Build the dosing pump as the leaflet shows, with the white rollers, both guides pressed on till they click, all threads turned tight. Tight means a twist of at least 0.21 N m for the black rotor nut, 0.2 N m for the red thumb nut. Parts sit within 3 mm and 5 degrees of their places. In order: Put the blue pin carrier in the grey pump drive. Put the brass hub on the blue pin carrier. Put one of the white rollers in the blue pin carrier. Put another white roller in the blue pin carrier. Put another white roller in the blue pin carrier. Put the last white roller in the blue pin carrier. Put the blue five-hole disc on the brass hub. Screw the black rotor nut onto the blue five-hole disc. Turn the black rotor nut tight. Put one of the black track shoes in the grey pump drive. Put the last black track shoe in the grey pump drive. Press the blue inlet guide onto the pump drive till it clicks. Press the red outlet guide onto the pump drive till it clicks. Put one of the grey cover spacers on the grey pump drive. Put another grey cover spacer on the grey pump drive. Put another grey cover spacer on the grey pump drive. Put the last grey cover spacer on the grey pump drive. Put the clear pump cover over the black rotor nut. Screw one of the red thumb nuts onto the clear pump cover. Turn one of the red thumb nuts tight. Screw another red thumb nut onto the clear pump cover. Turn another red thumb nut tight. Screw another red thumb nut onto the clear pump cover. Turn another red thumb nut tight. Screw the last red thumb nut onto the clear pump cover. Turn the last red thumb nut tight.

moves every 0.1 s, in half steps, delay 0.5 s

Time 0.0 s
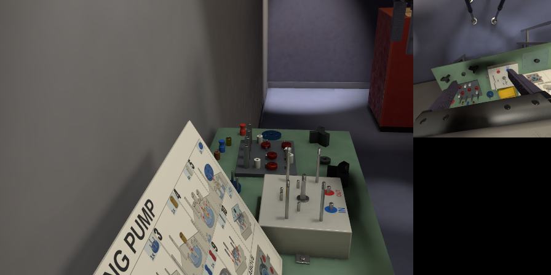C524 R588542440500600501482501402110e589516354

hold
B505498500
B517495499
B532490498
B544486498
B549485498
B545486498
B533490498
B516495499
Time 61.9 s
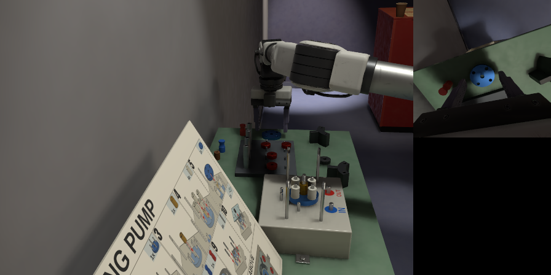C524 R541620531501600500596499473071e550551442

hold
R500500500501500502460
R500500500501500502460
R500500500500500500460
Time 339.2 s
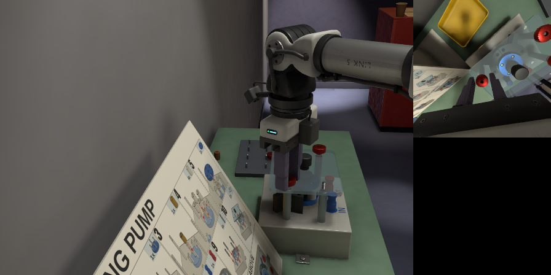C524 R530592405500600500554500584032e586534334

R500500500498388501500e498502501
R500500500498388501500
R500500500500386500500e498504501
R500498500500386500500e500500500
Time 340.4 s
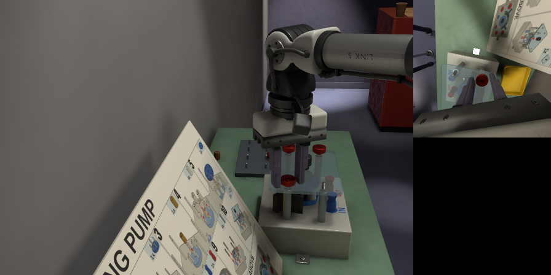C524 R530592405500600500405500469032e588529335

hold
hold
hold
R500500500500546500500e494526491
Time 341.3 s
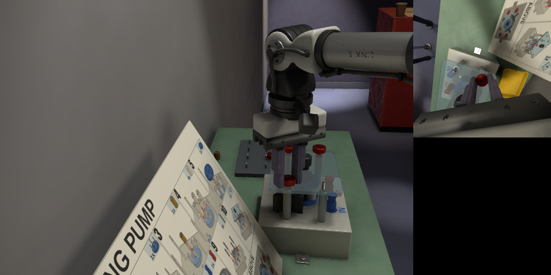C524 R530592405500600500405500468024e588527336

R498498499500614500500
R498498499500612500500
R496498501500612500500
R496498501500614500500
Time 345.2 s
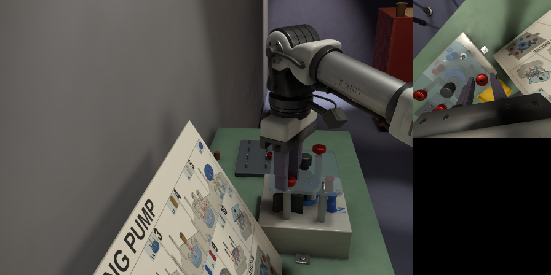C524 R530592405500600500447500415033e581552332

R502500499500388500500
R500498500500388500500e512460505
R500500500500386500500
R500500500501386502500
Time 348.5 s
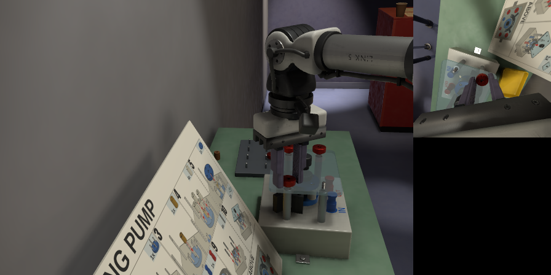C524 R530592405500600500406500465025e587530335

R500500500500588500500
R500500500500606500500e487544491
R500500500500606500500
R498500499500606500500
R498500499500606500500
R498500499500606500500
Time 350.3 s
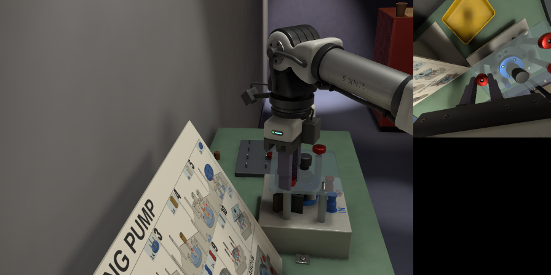C524 R530592405500600500561500579024e583548332

R499498502500608500500
R499498504500608500500e499494502
R499498504500608500500e501488502
R499498502500608500500
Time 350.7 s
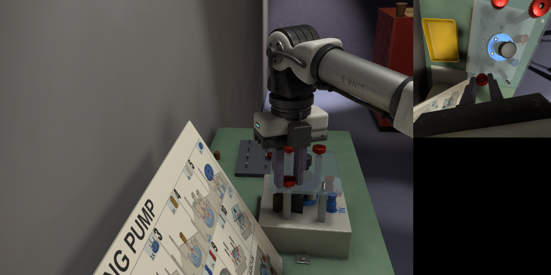C524 R530592405500600499599500513024e582548332

R498498501500608500500e500500500
R498498501500608500500e501492502
R499500502500602500500
R501500502499566498500
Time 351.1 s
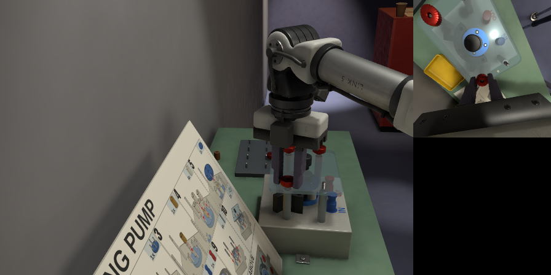C524 R530592405500600500579500439024e583548332

R501500502500528500500
hold
hold
R501500502501514498500
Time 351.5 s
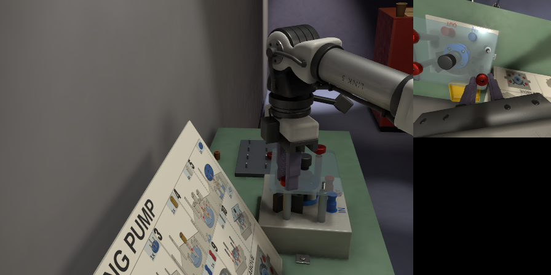C524 R530592405499600500514500401025e583547332

R501500502499524498500
R500500500500520500500
hold
hold
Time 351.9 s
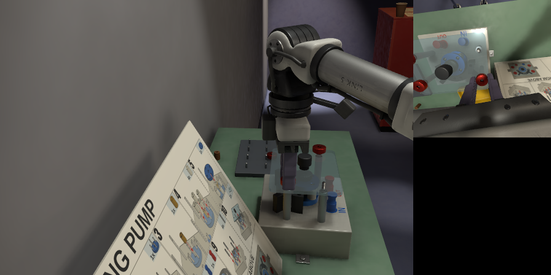C524 R530592405499600500493500400024e582549332

R501500502500500500510
R501500502500500500509
hold
hold
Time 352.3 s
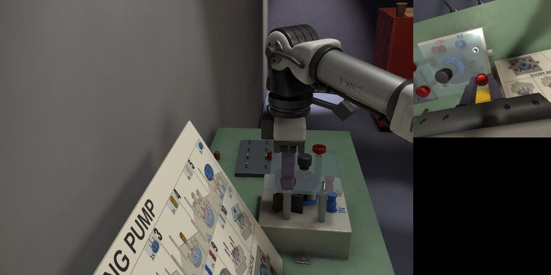C524 R530592405500600500481500402024e582550332

R500500500500494500500
R499500498500454500500
R499500498500412500500e510468499
R500500500500392500500
R500500500500388500500
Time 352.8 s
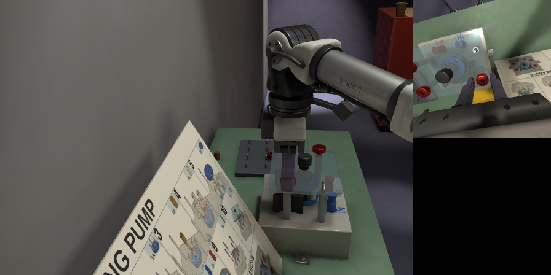C524 R530592405500600500481500402034e582550332

R500500500500386500500
R500500500500386500500
R500498500501386502500
R501496502501394502500
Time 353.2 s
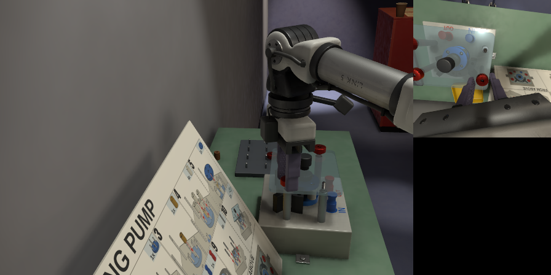C524 R530592405500600500524500403033e583547332

R501480502500430500500
R502460508500468500500
R503450532500478500500e486476518
R504452559500472500500e461490531
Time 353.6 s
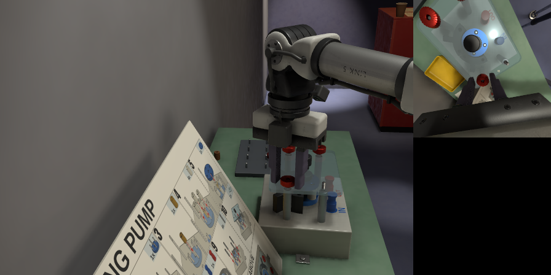C524 R529592405500600500588500453033e584540333

R504466582500466500500e450484545
R505482594500464500500e440492554
R507494600500462500500e433502560
R507502602500460500500e436500563
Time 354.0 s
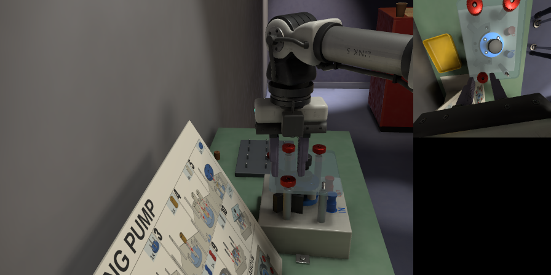C524 R530587406500600500600500496033e586533335

R507508600500460500500e435510567
R508512599501462502500e440510570
R508520597501462502500
R507530593500462500500
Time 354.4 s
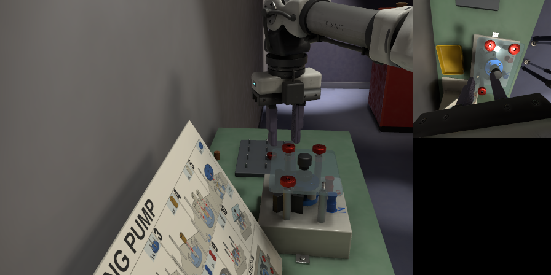C524 R531580425500600500598500521033e576530344

R505546588502462499500e452530569
R505560579502462501500e453546565
R504568576502462501500
R505568573500460500500
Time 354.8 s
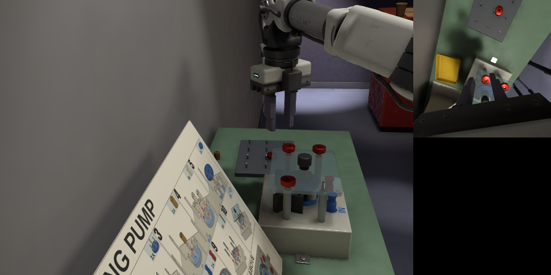C524 R533582446500600499587501548033e562531358

R507570573500460500500
R505570571501462502500
R505562565501466502500
R505554557500470500500
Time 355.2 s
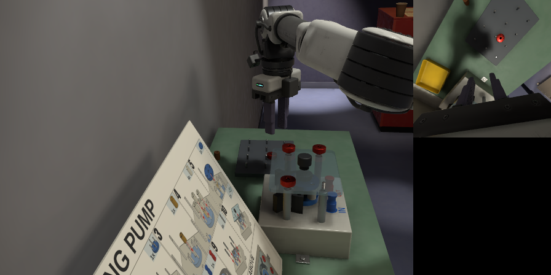C524 R534593464500600500570500571033e553535374

R504542545502476499500
R503530532502484501500
R500514516501492502500
hold
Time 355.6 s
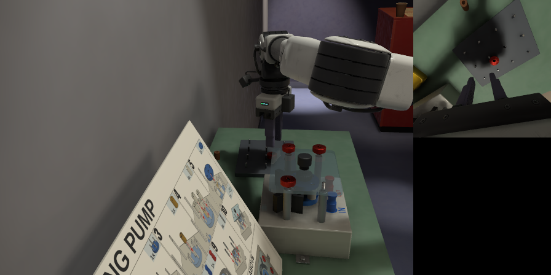C524 R535608480500600499547501588033e547540389

hold
R500512500502500499500
R498524501
R498528501
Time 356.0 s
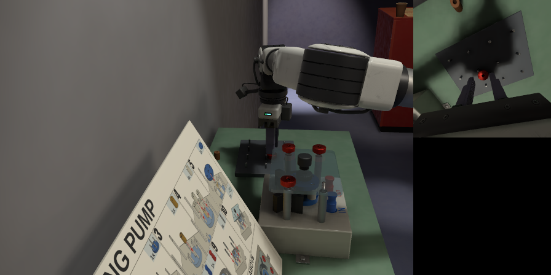C524 R536616489500600500533500594033e544544399

R500520500
R502510499
R500504500
hold
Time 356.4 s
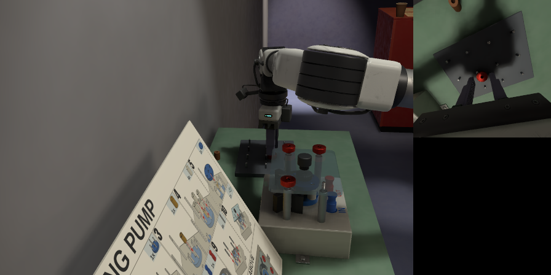C524 R536617489500600500532500595033e544544399

hold
R500500500500500500467
hold
hold
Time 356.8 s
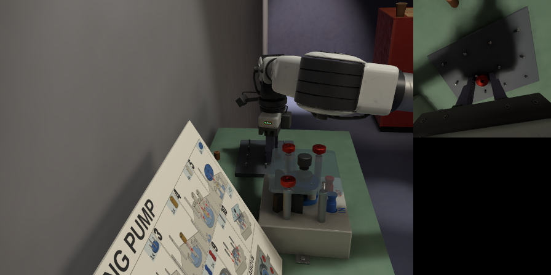C524 R535621489500600500532500595033e543547399

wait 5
R500496500
R500478500
R500456494
R501438475499498498500
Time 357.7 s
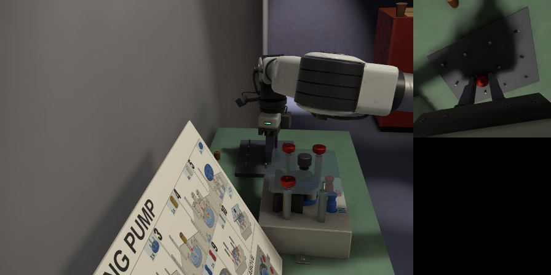C524 R535621489500600500532500595025e543547400

R504430453499496498500
R505428434500496500500
R509428425500496500500
R509430419
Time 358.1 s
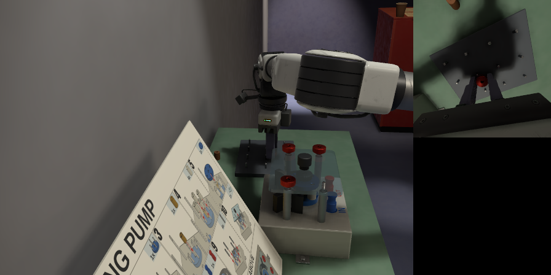C524 R535618489500600500532500595024e544546399

R507430419498496499500e533476423
R507430419e527504424
R508434417500496500500e531508423
R509444411500496500500e540498421
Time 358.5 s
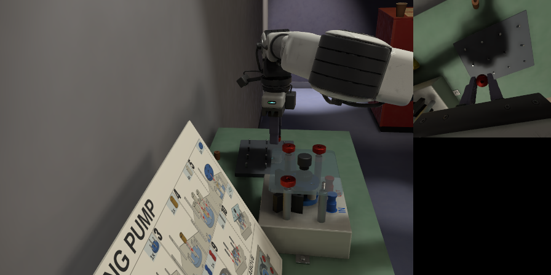C524 R536603478500600501530499595024e547538390

R509456404499496498500
R510470400498496499500
R511482395498496501500
R510490394500496500500e574502415
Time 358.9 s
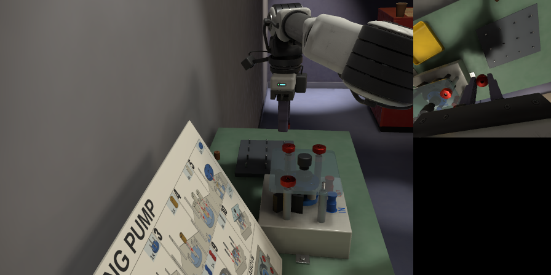C524 R538588461500600500528499596024e553533373

R512496393499494498500e580504420
R512502393
R511510397500496500500
R509526412500496500500
